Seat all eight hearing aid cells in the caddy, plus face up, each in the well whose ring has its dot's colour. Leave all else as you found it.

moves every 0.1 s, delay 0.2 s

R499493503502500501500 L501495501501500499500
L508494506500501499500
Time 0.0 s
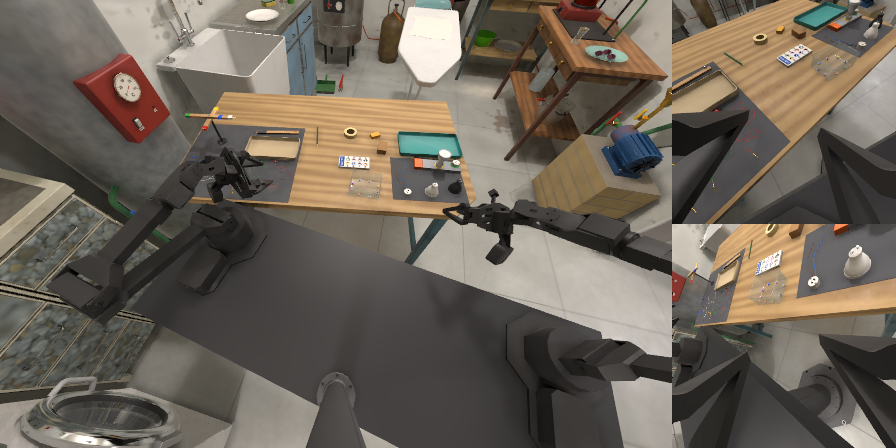C558 R577630340447567552585539536066 L443629374550566556550531419066

L518492512498503499500
L535490520496506498500
L551487528494509499500
L562490533492511499500
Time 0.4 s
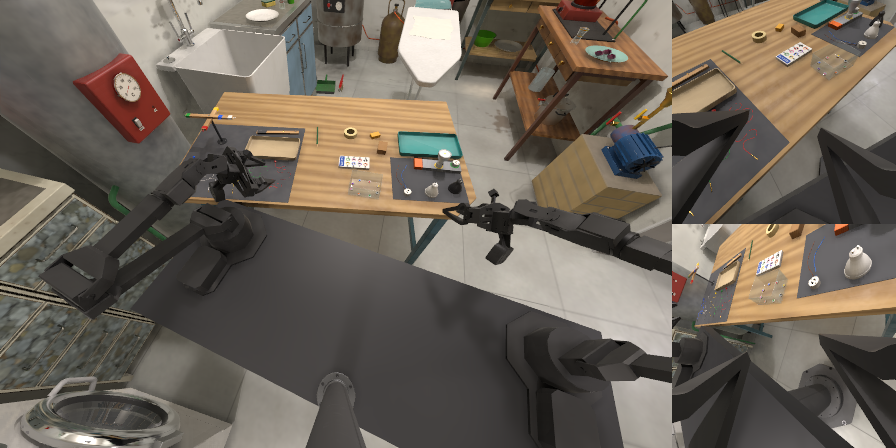C558 R577629340447567552585540536066 L447629377551568553548528417066

L569495536490511499500
L572502537490511498500
L573507538490510498500
L573511537490509498500
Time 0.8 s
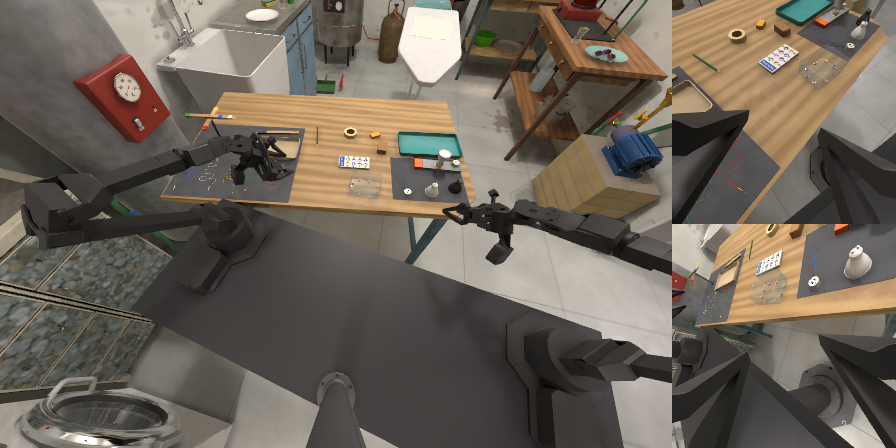C558 R577629340447567552585540536066 L465629386556574538538518409066

L571515536491508498500
L567518533492507498500
L562520530493507498500
L555519527494506498500
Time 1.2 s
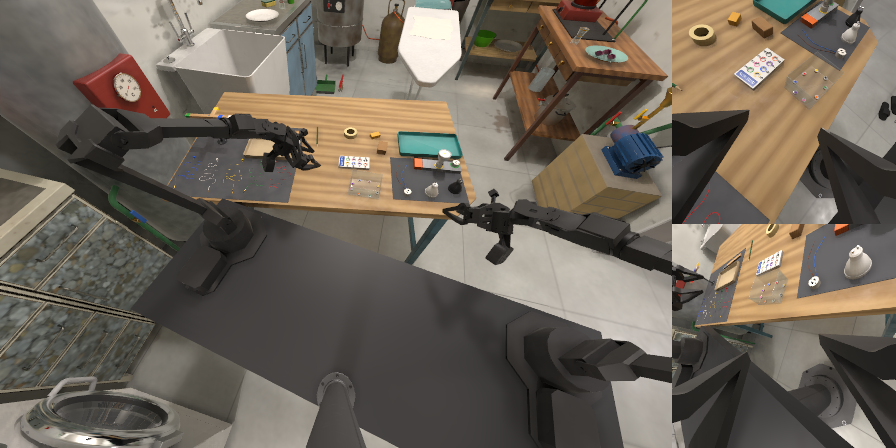C558 R577629340447567552585540536066 L486636397559578523528508404066

L548517524496504498500
L540512520498503498500
L533507516499502498500
L525501512
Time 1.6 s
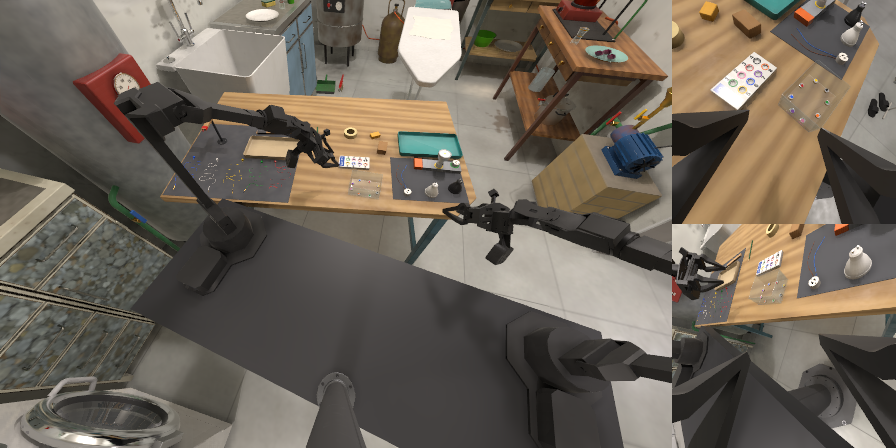C558 R577629340447567552585540536066 L500644404559579515523501403066

hold
hold
hold
hold
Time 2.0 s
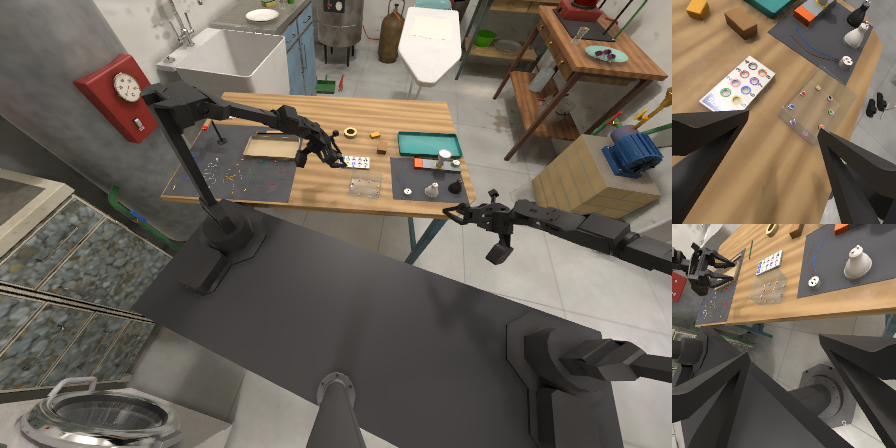C558 R577629340447567552585540536066 L505646406560579513522500402066

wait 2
L507492503504511500495
L508494502507523503487
L512495498510538506500
L514496495512548508492
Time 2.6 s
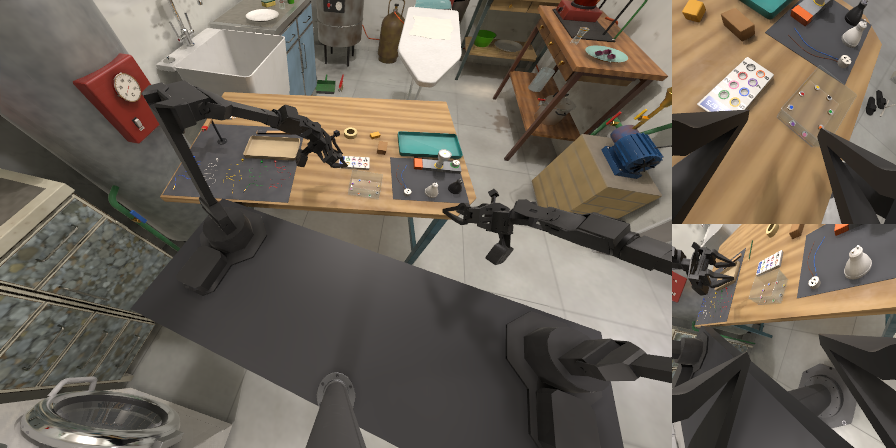C558 R577629340447567552585540536066 L506647406559580509512502401053

L517496493513554508500
L518496492513557509492
L519496491513558509500
L519496490512558509493
